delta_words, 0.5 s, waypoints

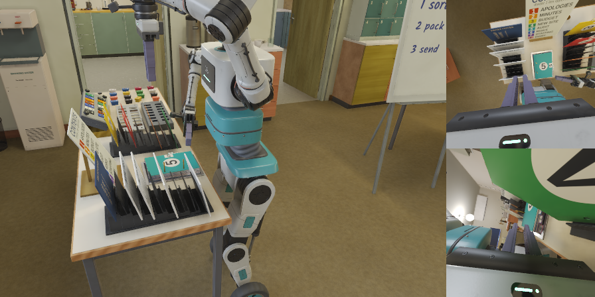R -142 664 1257, 8 15 -98, -13 98 14, 18. L -214 273 939, 0 100 -1, -35 0 94, 14. Base. Camera 1540, 1 49 87, 100 -3 0

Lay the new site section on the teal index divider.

R right 26 up 77 near 60 tipaway 2 ccw 17 tipleft 12 L right 0 tipaway 0 B500500500
